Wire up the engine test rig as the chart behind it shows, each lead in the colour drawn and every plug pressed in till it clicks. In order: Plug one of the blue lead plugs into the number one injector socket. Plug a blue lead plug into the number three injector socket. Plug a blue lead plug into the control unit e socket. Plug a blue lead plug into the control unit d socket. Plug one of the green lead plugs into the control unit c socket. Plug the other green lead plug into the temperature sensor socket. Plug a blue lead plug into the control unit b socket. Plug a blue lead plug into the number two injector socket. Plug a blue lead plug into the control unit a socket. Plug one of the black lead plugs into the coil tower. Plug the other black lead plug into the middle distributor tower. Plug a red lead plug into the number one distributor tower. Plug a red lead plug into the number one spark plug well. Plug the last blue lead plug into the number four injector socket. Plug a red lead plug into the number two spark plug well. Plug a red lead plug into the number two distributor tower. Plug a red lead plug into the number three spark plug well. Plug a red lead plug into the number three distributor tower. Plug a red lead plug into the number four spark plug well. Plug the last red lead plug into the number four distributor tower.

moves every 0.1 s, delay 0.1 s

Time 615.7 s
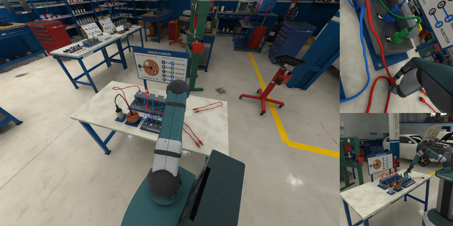C546 R526699435522597492488510599003t515533624i517558625m506544568e512573360 E439546

Rm500500497
hold
Rm500500497
hold
hold
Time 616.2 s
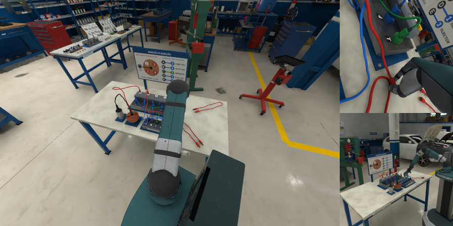C546 R526699435522597492488510599003t515533624i516558625m506544564e512573360 E439546

R499493500t502516494m500501498
R498486501500499500500
R498481501
R499481500
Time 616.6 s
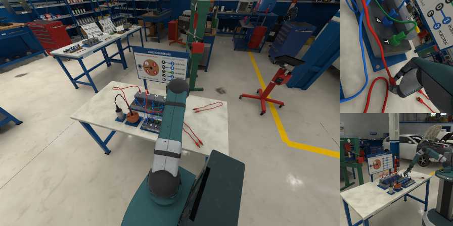C546 R525695436522597493487510599003t515533624i516558625m506545562e511571359 E439546

R499482500
R499482500
R499481501
R499481501
